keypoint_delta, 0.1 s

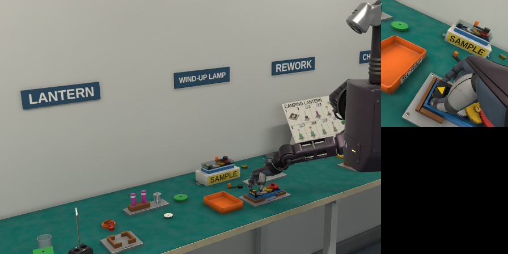R 226 694 1658, -33 93 -19, -53 -1 85, 19, tips 14 17 104, 13 61 105, 5 38 53, -8 36 47, -18 35 43. Base. Camera 737, -1 25 97, 100 3 0

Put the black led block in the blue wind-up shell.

R500504500493499512509500486t501514497i501486497r500500500l500500500 B500500500
